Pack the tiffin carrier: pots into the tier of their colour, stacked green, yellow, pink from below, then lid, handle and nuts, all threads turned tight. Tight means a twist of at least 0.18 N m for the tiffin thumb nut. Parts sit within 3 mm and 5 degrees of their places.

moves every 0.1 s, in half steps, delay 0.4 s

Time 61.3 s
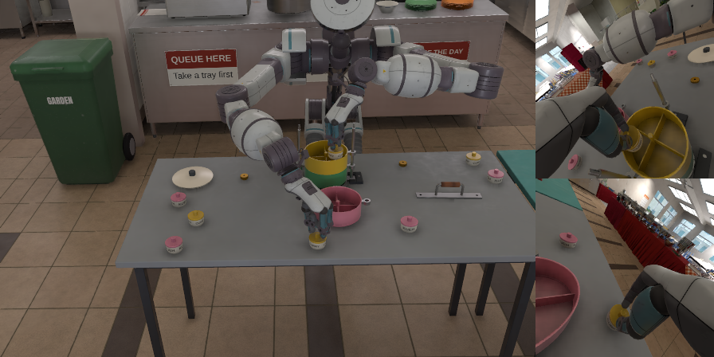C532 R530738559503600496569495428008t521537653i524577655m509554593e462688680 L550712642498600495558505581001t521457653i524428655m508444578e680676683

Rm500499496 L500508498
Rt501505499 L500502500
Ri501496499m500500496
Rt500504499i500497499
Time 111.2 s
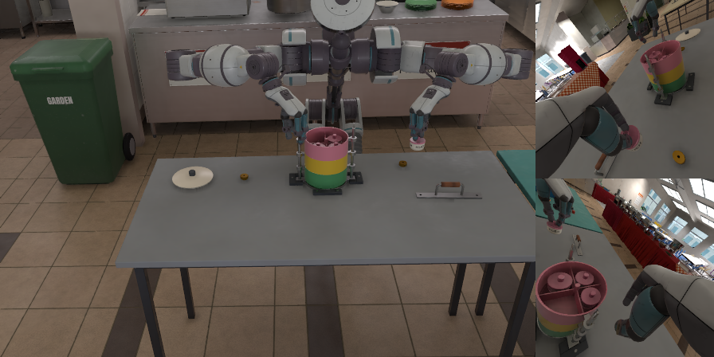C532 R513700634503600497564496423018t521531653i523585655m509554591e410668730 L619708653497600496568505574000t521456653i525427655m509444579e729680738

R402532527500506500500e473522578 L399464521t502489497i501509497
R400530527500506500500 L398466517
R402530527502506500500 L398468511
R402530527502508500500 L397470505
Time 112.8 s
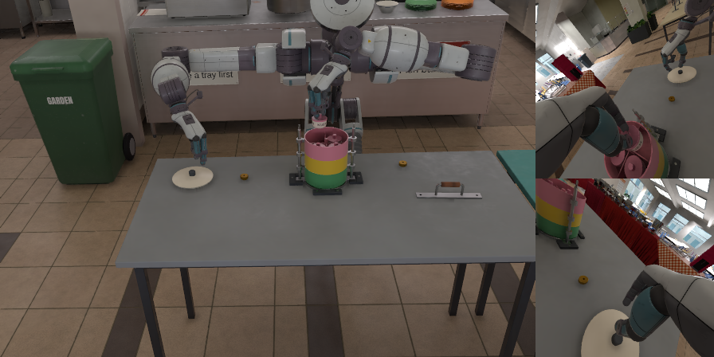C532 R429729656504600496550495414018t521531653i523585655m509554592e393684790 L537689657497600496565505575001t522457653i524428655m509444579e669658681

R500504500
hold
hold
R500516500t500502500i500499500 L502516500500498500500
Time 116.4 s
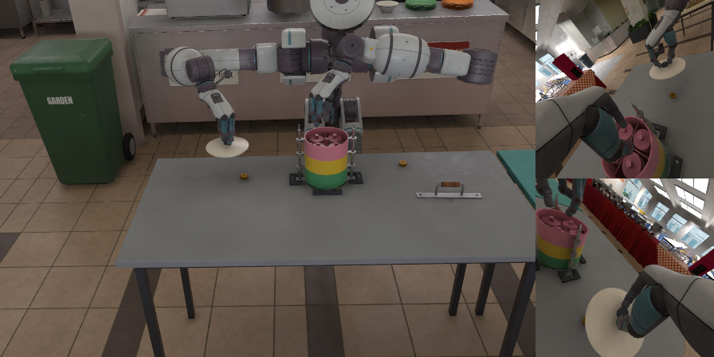C532 R460706652503600496549495413007t521539653i523578654m509555579e394680776 L541693656497600495565505576015t521467653i523417655m509445588e672661681

R594446490e523450436 L600526465500490500500e575522553
R595448492e525444438 L597538464500484500500
R603444495e532446429 L592546466500480498500
R605450498e534458427 L592550466500480498500
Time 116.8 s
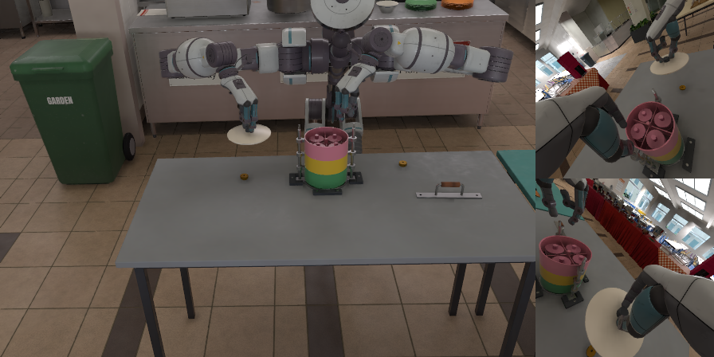C532 R480693649502600496549496413007t521539653i523578654m509555579e397677760 L562688649497600496564505577016t521467653i523417655m509445591e688663691

R601466499e536460434 L593552464500478500500
R602470501 L593548464500476500500
R604474508 L593546464500476500500
R604480509500498500500 L595542464498476500500
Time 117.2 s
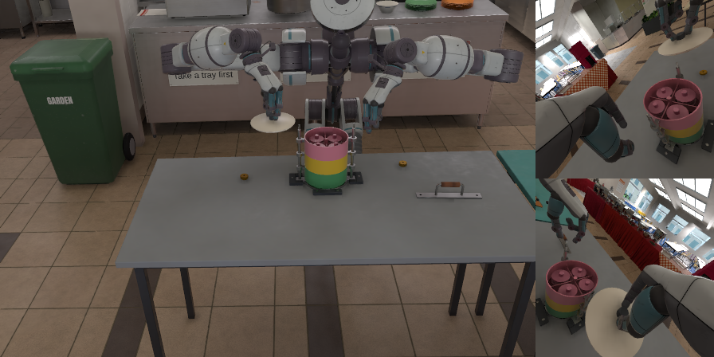C532 R500683648502600496549496413007t521539653i523578654m509555579e403667745 L583697642497600496554505584015t521467653i523417655m509445592e703669702

R598486509e547466441 L597542462498474498500e533516546
R588494508e544468451 L597540462500474498500e529510545
R566504505e532480463 L595538464500476500500e527512543
R546518503e521494474 L595538464498478500500
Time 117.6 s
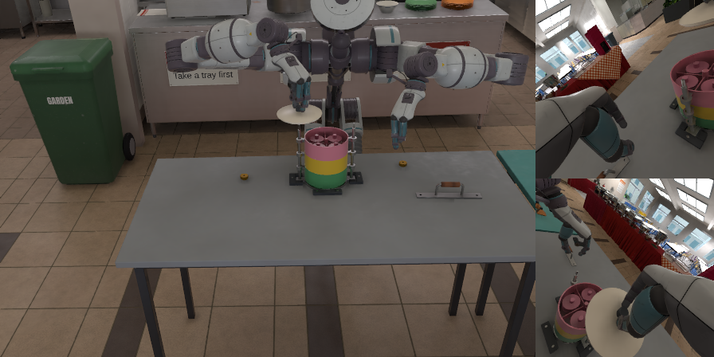C532 R523676649502600496549496413007t521539653i523578654m509555579e412659730 L604707634498600496539505592015t521467653i523417655m509445592e713676713

R526540501e508510485 L593542464498480498500
R512560499e497522494 L584546467500482498500
R504568500e492526499 L565548473500486500500
R502564500 L546548481498490500500
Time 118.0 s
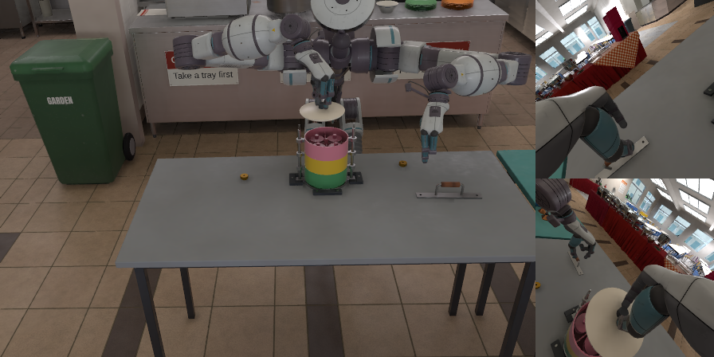C532 R540676650502600497550496413007t521539653i523578654m509555579e421652719 L625716626498600495521505598015t521467653i523417655m509445592e721679723

R500546500 L527538491498494498500
R500528500 L510528497500496498500
R500512502 L500514500500498500500
hold
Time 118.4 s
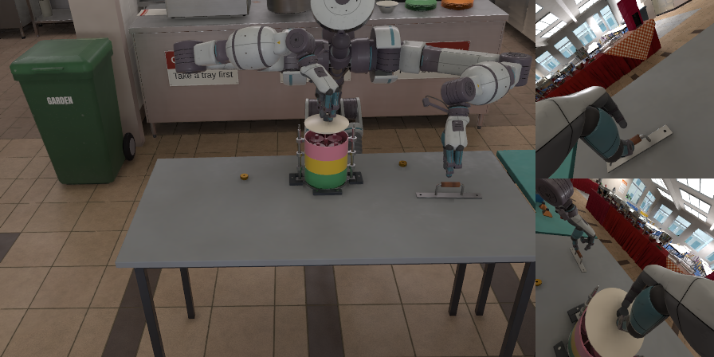C532 R543689650502600497550496413007t521539653i523578654m509555579e422656716 L641726620499600495509505599015t521467653i523417655m509445592e725683730

R498500500
hold
R500500500 L500502500t500498500i500502500
R500506500 L500508500t500495500i501505500
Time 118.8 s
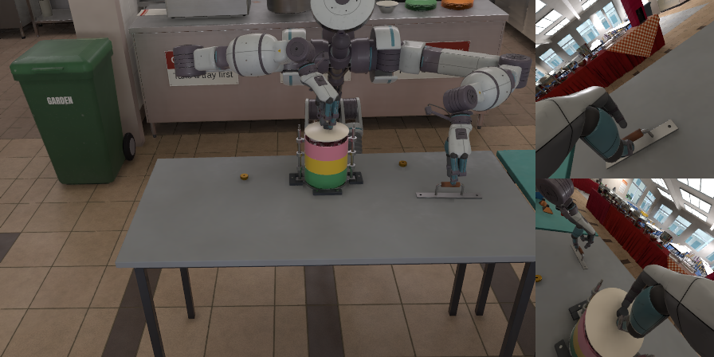C532 R543695650502600497550496413007t521539653i523578654m509555579e421659716 L644731619500600495507505600015t521467653i523417655m509445592e725685731

R500512500498500500500 L502518500
R500514500 L502524500t500496500i501505500
R500512500 L500526500t500496500i500505500
R500510500 L500522500t500496500i500505500
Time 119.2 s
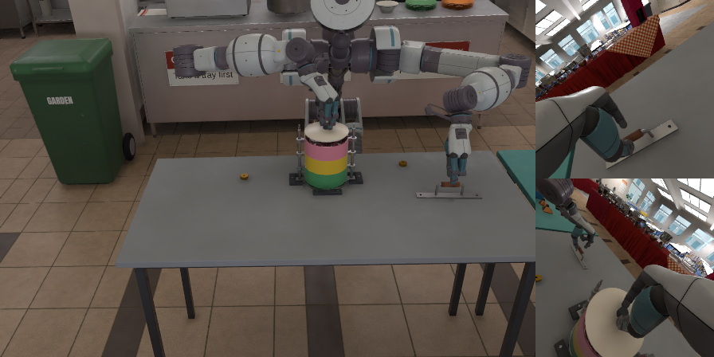C532 R543695650502600497550496413007t521539653i523578654m509555579e421659716 L644731619500600495507505600014t522466653i523418655m509445592e725685731

R500510500 L500516500t500496500i500505500
R502508500 Lt500499499i500502499
R502508500 Lt500495498i501505498m500500498
Lt501491497i502509497m500501496
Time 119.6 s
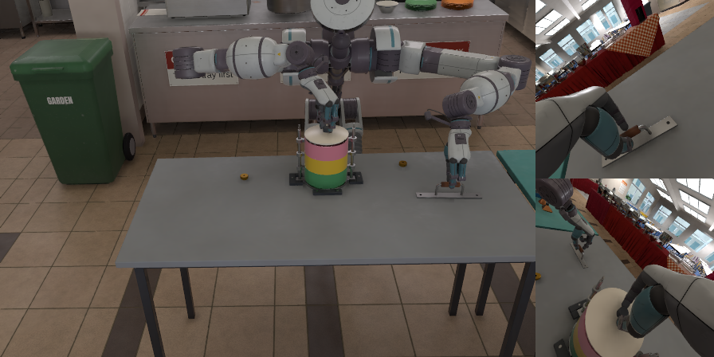C532 R543698650502600496550495413007t521539653i523578654m509555579e420661716 L644737619500600495507505600005t522461653i524425655m509445592e726687731

Lt501490497i502510497
Lm500500496
Lm500500496
Li501509497m500500496
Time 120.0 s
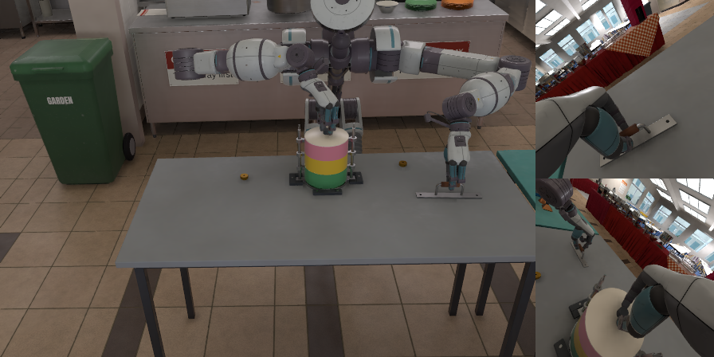C532 R543700650502600496550495413007t521539653i523578654m509555579e420662716 L644738619500600495507505600004t522460653i524426655m509445591e726687731

Lm500500496
hold
Lt501491498m500500496
hold
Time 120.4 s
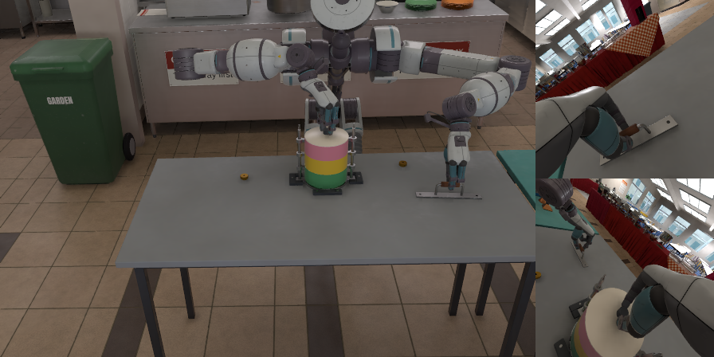C532 R543700650502600496550495413007t521539653i523578654m509555579e420662716 L644738619500600495507505600003t522459652i524426655m509446586e726687731

Lm500499497
Rt501508498i501493498m500501500 L500498500
Rt500503499i500498499m500501500 L498486502
R500498500t500499500i500501500m500499500 L492470503
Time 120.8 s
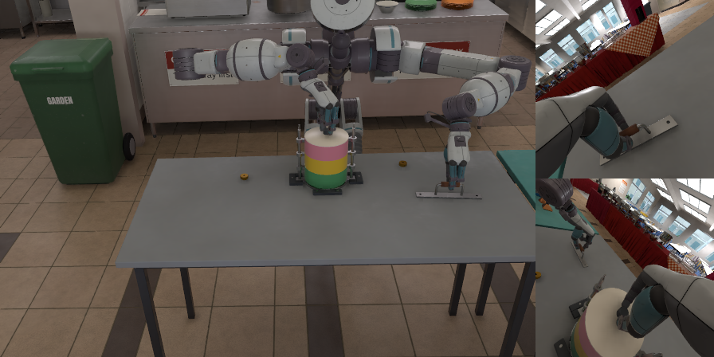C532 R543700650502600496550495413007t521539653i523578654m509555579e420662716 L644738619500600495507505600003t522460653i524426654m509446581e726687731

R498496502m500499500 L475452507e493482487
Rt500499500 L454438513e485476474
R498496500t500499500i500501500 L434432519500498498500e476476459
R500496500t500497500i499503500 L419434523500496498500e471476451
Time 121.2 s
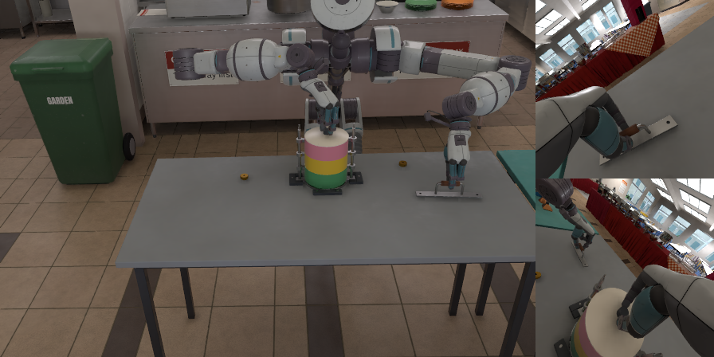C532 R543700650502600496550495413008t521539653i523579654m509556579e420662716 L644736619500600495507505600004t522460653i524426654m509445579e726687731

R500488500t500492500i499507500m500500504 L411440526500496500500e466476446
R500472500t500492500i499507500m500500507 L407440526500496500500e460474441
R494460501m500499510 L406442528500496500500e455470439
R482454500m500500509 L406442528e449464438
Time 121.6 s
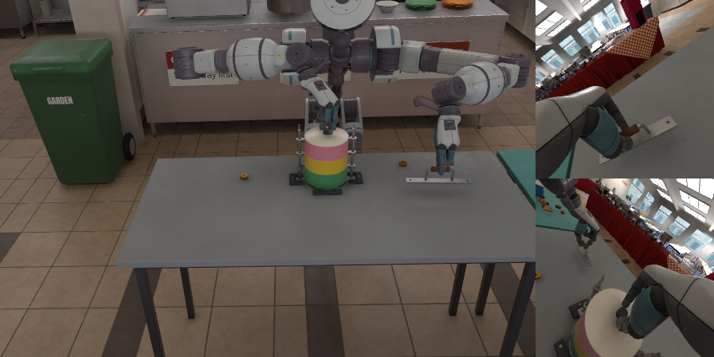C532 R543699651502600496550495413010t521537653i523580655m509555579e420661716 L632723623500600495506505600004t521460653i524426654m509445579e723683726

R462462502e481488530 L407440526502496500500
R441478502 L407438524
R420494499m500500502 L411430520500498500500
R403512499 L415430521500496498500
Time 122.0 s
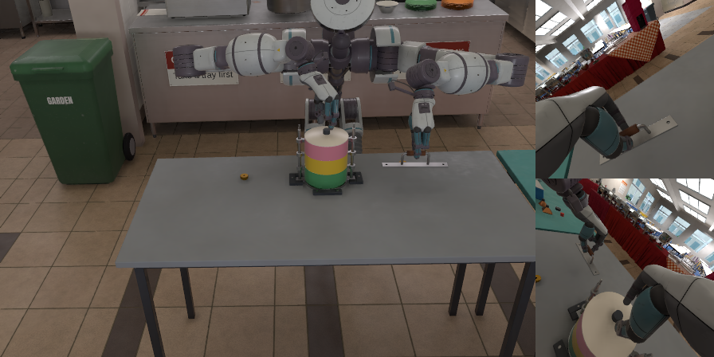C532 R542693650502600496550495413021t521529653i522588655m509554588e421660716 L612710628500600494502506600004t521460653i524426654m509445579e714677714

R400526497e449532577 L415430521
R404542497 L411436524500498500500e423448451
R409552500500498500500 L408442530e420450455
R413560504500494500500 L406450534e416454456
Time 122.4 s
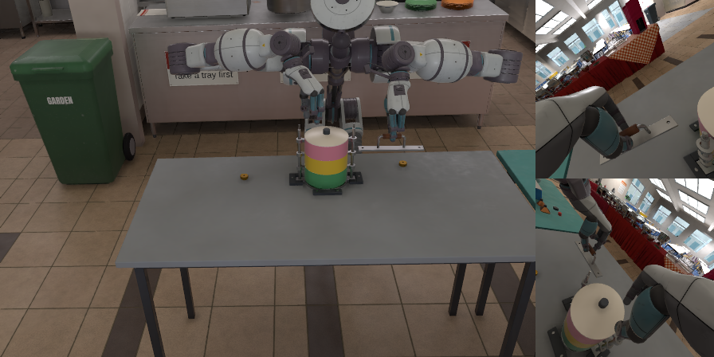C532 R528689650502600496550495413022t521529653i522588655m509554592e414660725 L593696633500600495500505600004t521460653i524427654m509445579e702669701

R415562507500492500500 L401456535e410452460
R416564511500490500500 L401464537e413458464
R416564515498488500500 L407472536e413466468
R418562515498486498500 L416482533e418468475
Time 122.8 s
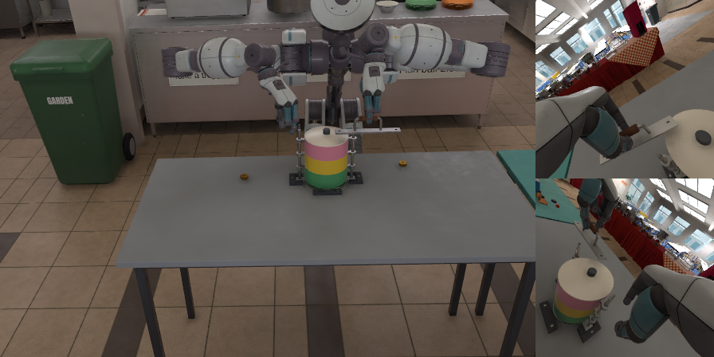C532 R507698650503600496551495414022t521529653i522588655m509554593e404669741 L574683638500600494498506600004t521460653i524427654m509445579e685658690

R422568515500486498500 L433498525
R426574514500486500500 L452512517
R436578511500488500500 L475522509
R449578508500488500500 L492522503
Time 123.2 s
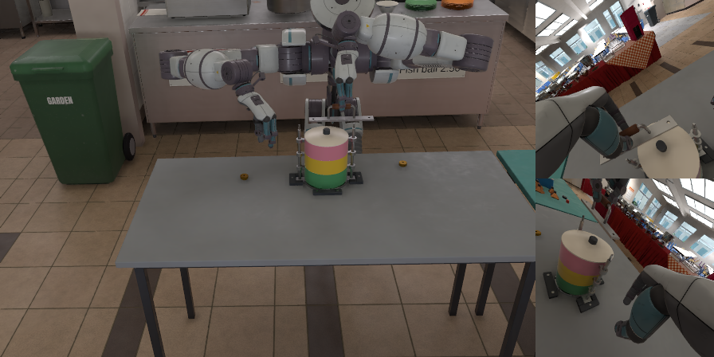C532 R489712652504600495558494419022t521529653i522588655m509554593e397677758 L553676646501600494498506600004t521460653i524427654m509445579e666649682

R465572506500490500500 L498514502
R479562504500494500500
R492546501500496500500 L500498500
R496528500
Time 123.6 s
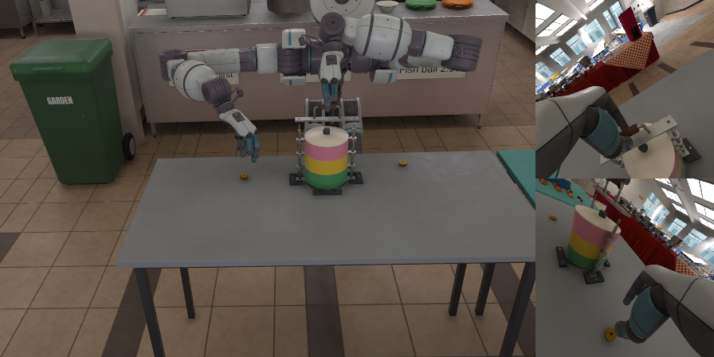C532 R474728655505600495566493425022t521529653i522588655m509554593e394682772 L544679649501600494498506600004t521460653i524427654m509445579e656647678

R500514500 Lt502490498m500500499
hold
hold
hold
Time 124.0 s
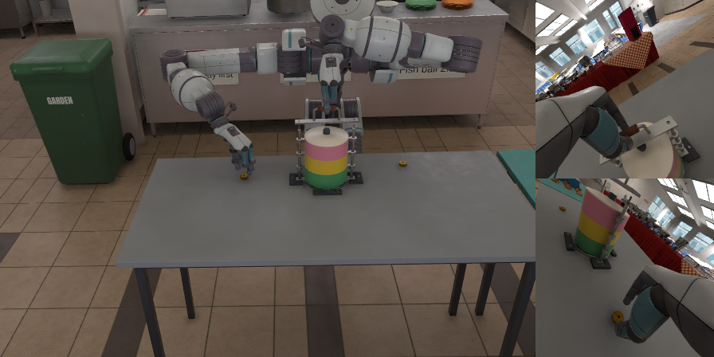C532 R470741656506600496569493428022t521529653i522588655m509554593e394684775 L543680649501600494498506600004t521460653i524427654m509445579e656649678

L500502500504498500500e500488504
L500502498508496501500e501482506
hold
hold
